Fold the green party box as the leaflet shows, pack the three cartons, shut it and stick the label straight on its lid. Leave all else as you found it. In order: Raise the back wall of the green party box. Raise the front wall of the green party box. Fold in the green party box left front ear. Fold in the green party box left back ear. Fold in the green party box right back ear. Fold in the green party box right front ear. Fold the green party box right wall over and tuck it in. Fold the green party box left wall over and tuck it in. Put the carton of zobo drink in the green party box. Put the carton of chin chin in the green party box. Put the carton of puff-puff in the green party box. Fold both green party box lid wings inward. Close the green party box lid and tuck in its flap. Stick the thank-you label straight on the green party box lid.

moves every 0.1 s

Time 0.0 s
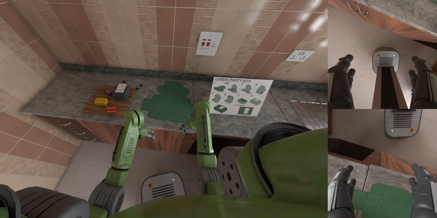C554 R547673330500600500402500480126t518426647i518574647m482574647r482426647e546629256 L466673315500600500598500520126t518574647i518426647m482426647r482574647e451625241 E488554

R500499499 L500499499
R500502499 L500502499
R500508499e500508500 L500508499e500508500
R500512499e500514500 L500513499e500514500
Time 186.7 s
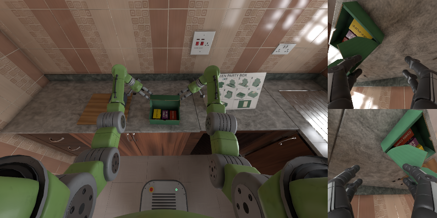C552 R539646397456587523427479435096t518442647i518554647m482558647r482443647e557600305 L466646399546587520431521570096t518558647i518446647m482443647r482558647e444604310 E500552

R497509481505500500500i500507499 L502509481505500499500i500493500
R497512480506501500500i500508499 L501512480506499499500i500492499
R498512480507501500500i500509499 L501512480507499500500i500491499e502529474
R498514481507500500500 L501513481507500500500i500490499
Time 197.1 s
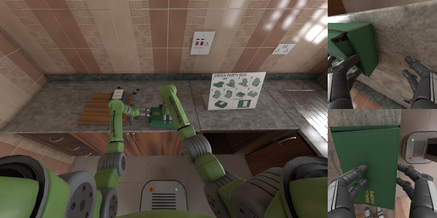C552 R506665361500600502498502400061t519462646i518539647m482539647r482458647e533616289 L460673371545583533411544512099t518558647i518443647m482442647r482558647e445631276 E500552

R499495497t500501500i500495499m500494499r500507500 Li500506501
R499498492t500489501i500513500m500513500r500490500
R499501490t500489500i500517499m500516499r500486499
R500503493i500513500m500515500r500485499 Li500506501
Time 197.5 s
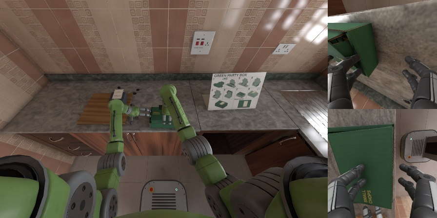C552 R506664358500600501496501400082t519452647i518549647m482549647r482451647e533615286 L460673371546583533411544512100t518558647i518442647m482442647r482558647e446631275 E500552

Rm500505499r500493499
Ri500499500r500497500
R501500500500500500500t500499500i500499500m500498500r500501500 L501500500500500500500
Rr500503500
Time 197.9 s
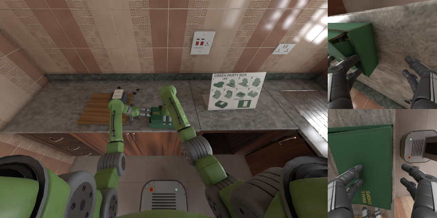C552 R506665358500600501496501400085t518450647i518551647m482551646r482446646e533615286 L461673371546583533411545512100t518558647i518443647m482442647r482558647e445631275 E500552

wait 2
Rt500498500r500502501
Li500505501
R500503499
R500508498499500500500
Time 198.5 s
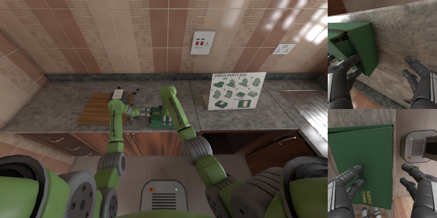C552 R506665358500600501496501400086t519448647i518551647m482550646r482449647e533616286 L461673371546583533411545512099t518558647i518443647m482442647r482558647e445631275 E500552

R500510498t500501500 Li500504501
R500509498 L500501499i500504500
R500507499499500500500r500501500 Li500503500
R500507499r500501500
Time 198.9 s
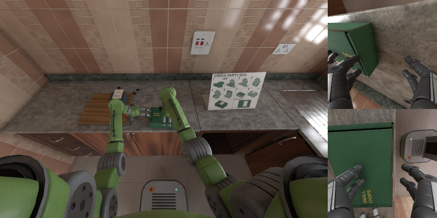C552 R506668357500600501496501400086t519449647i518551647m482550646r482450646e533617286 L460673371546583533411545512099t518558647i518443647m482442647r482558647e445631275 E500552

R500505499
hold
Li500503501
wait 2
R501497499 L501494500500502501500
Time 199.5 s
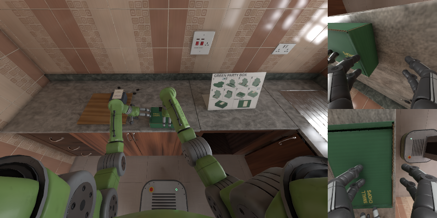C552 R506668357500600501496501400085t519449647i518551647m482550646r482450646e533617286 L460673371546583533411545512100t518558647i518442647m482442647r482558647e445631275 E500552

R501490500499499500500r500500501 L501485500500505503500
R501482501499498500500 L498477497500505505500i500501500
R502478501 L494472491499501508500i500498500
R510478498500508502500 L488467482498498512500i500497499
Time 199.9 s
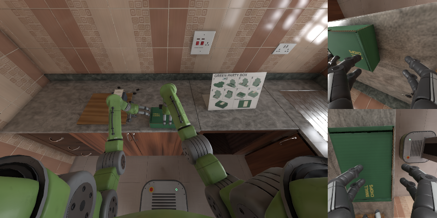C552 R506662357500600500497500400085t519449647i518551647m482550646r482450647e533614286 L459664368540587530408537515098t518558647i518444647m482442647r482558647e446628275 E500552

R522477496501522504500 L482459476497496515500
R531476495502532505500 L489452475496495515500
R534476495501536506500r500500499 L505448478494496512500
R534477495501536507500 L517447481492498510500
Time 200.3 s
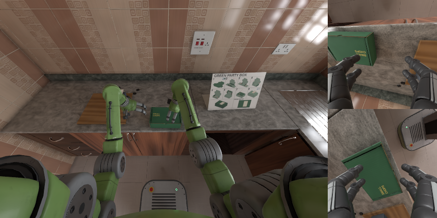C552 R518652357492600504454500411085t519449647i518551647m482550646r482450647e539610283 L456645360521594527402520507100t518558647i518442646m482442647r482558647e448621273 E500552

R534477496501536507500 L520447483492498509500
R533477496501536506500e515495488 L515460487494499507500
R532477495500536506500e513501492 L508480492
R532476494501536506500e512503493
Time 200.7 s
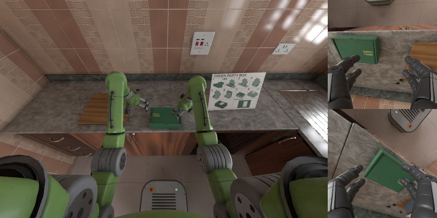C552 R531643355487598511416495446085t519449647i518551647m482550646r482450646e545609277 L460633355513597521401513505100t518558647i518442646m482442647r482558647e451610274 E500552

R532477494501536506500
R532476495501536506500
R532477495500536506500
R524483496500527505500
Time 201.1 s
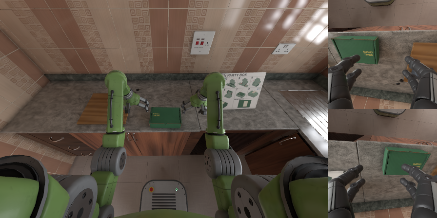C552 R544633354486597520401487493085t519449647i518551647m482550646r482450646e550606272 L460632355514597521401513505100t518558647i518442646m482442647r482558647e451609275 E500552

R512491497500513502500
R502498499
hold
Re500516508
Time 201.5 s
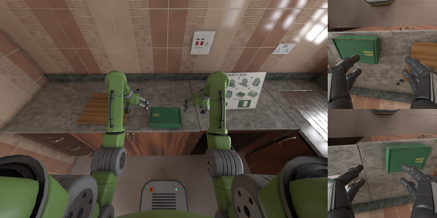C552 R546632354486597521401486499085t519449647i518551647m482550646r482450646e551606271 L460632355514597521401513505100t518558647i518442646m482442647r482558647e451609275 E500552

hold
R500499498
R499498497 L499500498
hold
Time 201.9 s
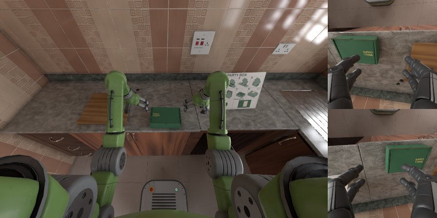C552 R545632353486597521401486499085t519449647i518551647m482550646r482450646e551606271 L460632355514597521401513505100t518558647i518442646m482442647r482558647e451609275 E500552

Re500515507
hold
Re500515507
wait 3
B501501495
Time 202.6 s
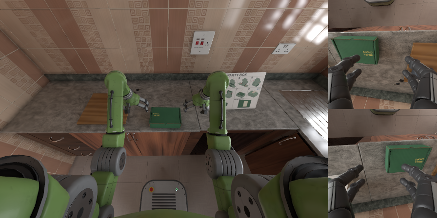C552 R545632353486597521401486499085t519449647i518551647m482550646r482450646e551606271 L460632355514597521401513505100t518558647i518442646m482442647r482558647e451609275 E500552

B503503486
B505506474
B507508464
B509510454
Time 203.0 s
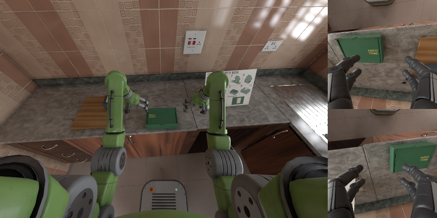C552 R545632353486597521401486499085t519449647i518551647m482550646r482450646e550606272 L460632355514597521401513505100t518558647i518442646m482442647r482558647e450609274 E500552

B511512445
B513513436
B514514429
B515516424
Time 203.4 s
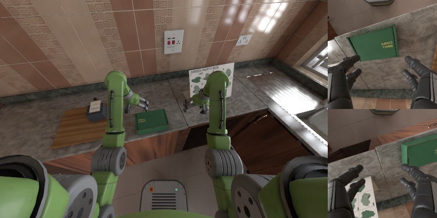C552 R545632353486597521401486499085t519449647i518551647m482550646r482450646e550606272 L460633355514597521401513505100t518558647i518442646m482442647r482558647e451609273 E500552

B516517420
B517517417
B517517415
B517518415
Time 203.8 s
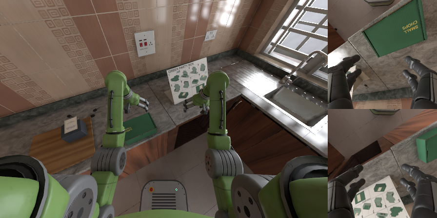C552 R545632353486597521401486499085t519449647i518551647m482550646r482450646e550606272 L460633355514597521401513505100t518558647i518442646m482442647r482558647e451609272 E500552

B517517417
B517516420
B516515423
B514515430
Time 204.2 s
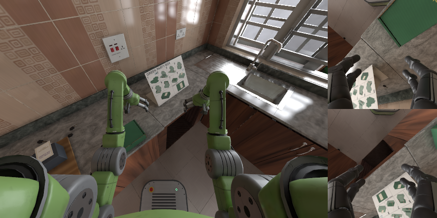C552 R545632353486597521401486499085t519449647i518551647m482550646r482450646e550606272 L460633355514597521401513505100t518558647i518442646m482442647r482558647e451609272 E500552

B512513437
B511512445
B509510454
B507508464
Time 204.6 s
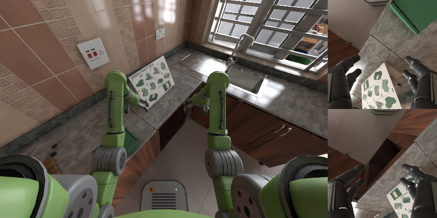C552 R545632353486597521401486499085t519449647i518551647m482550646r482450646e551606271 L460633355514597521401513505100t518558647i518442646m482442647r482558647e451609273 E500552

B505505475
B503503485
hold
hold
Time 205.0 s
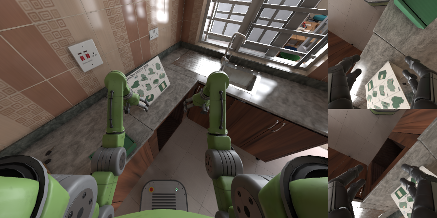C552 R545632353486597521401486499085t519449647i518551647m482550646r482450646e551606271 L460633355514597521401513505100t518558647i518442646m482442647r482558647e451609274 E500552

hold
hold
hold
hold
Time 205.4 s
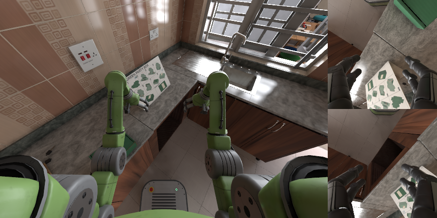C552 R545632353486597521401486499085t519449647i518551647m482550646r482450646e551606271 L460632355514597521401513505100t518558647i518442646m482442647r482558647e451609275 E500552

R500501499 L500501499
R500506499e500507501 L500506499e500507501
R500514498e500515501 L500514498e500515501
R500522498e500522501 L500522498e500522500
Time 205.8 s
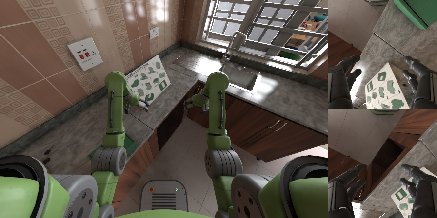C552 R545632353486597521401486499085t519449647i518551647m482550646r482450646e551605271 L460633355514597521401513505100t518558647i518442646m482442647r482558647e451608275 E500552

R500527499e500526500 L500527499e500526500
R500527499e500526500 L500527499e500526501
R500525499e500525500 L500525499e500525501
R500522499e500523501 L500522499e500523501
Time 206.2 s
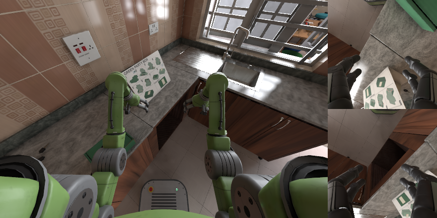C552 R545634353486597521401486499085t519449647i518551647m482550646r482450646e551605271 L460634355514597521401513505100t518558647i518442646m482442647r482558647e451609274 E500552

R500521499e500522501 L500521499e500522501
R500521499e500522501 L500520499e500522501
R500518499e500520502 L500518499e500520502
R500511499e501514503 L500511499e501514502
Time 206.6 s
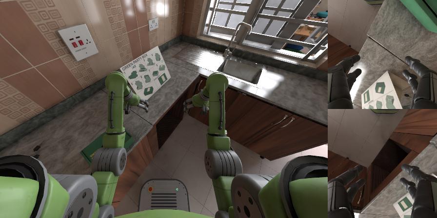C552 R545633353486597521401486499085t519449647i518551647m482550646r482450646e551606271 L460634355514597521401513505100t518558647i518442646m482442647r482558647e451609274 E500552

hold
hold
hold
hold
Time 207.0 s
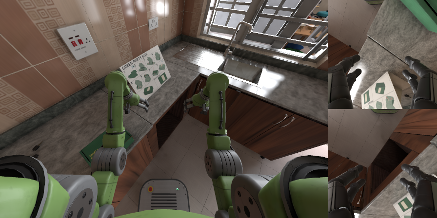C552 R545632353486597521401486499085t519449647i518551647m482550646r482450646e551606272 L460633355514597521401513505100t518558647i518442646m482442647r482558647e451610275 E500552

hold
E507500
E527500
E558500
E593500
